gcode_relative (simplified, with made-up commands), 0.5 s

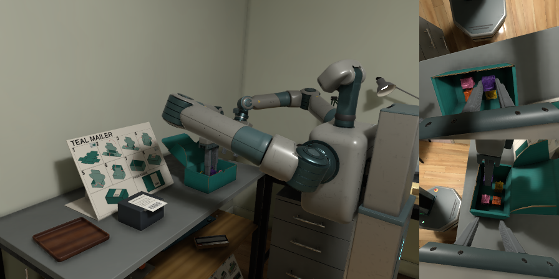R 605 -146 893, -1 43 -90, 100 2 0, 59. L 577 35 853, -1 1 -100, -3 100 1, 34. Camera -250 1096 1369, 60 -75 -27, -77 -63 5

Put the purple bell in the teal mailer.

T1 G91 G1 X-0.1 Y0.4 Z0.1
T2 G91 G1 X-0.2 Y0.4 Z-27.1 A-0.1 B-0.2 C0.0 S28.6
